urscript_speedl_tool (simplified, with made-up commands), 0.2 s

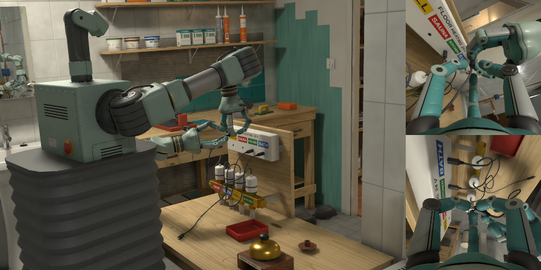R 100 357 1672, 10 99 2, -97 10 -22, 12, tips 0 -14 131, 12 7 131, -12 7 131. L 53 353 1663, 98 -11 18, -13 -98 12, 25, tips 0 20 147, 18 -11 147, -18 -10 147. Base. Camera 662, -1 20 98, 100 6 0

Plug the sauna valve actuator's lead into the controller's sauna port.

right: speedl(in_tool([0.000, 0.000, 0.000, 0.00, 0.00, 0.00]), a=5)
right: rq_move(255)
right: set_thumb([0.000, 0.000, 0.000])
right: set_index([0.000, 0.000, 0.000])
right: set_middle([0.000, 0.000, 0.000])
left: speedl(in_tool([-0.004, -0.012, 0.025, -0.15, -0.01, 0.03]), a=5)
left: rq_move(227)
left: set_thumb([0.000, -0.007, 0.000])
left: set_index([-0.011, 0.006, 0.000])
left: set_middle([0.011, 0.006, 0.000])
set_base([0.000, 0.000, 0.00])
